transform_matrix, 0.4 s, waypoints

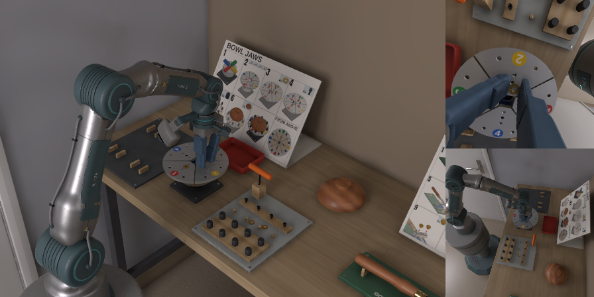R 446 -281 115, -6 5 -100, -74 67 8, 17. Base. Camera -977 -443 1202, 81 6 -59, 6 -100 -1
matrix: -0.671 -0.739 -0.060 0.446 -0.742 0.669 0.052 -0.281 0.002 0.080 -0.997 0.115; gripper: 0.017
base: 0.000 0.000 0.000

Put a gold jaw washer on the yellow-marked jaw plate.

matrix: -0.665 -0.745 -0.060 0.447 -0.747 0.663 0.051 -0.282 0.002 0.079 -0.997 0.104; gripper: 0.013
base: 0.001 0.000 0.000
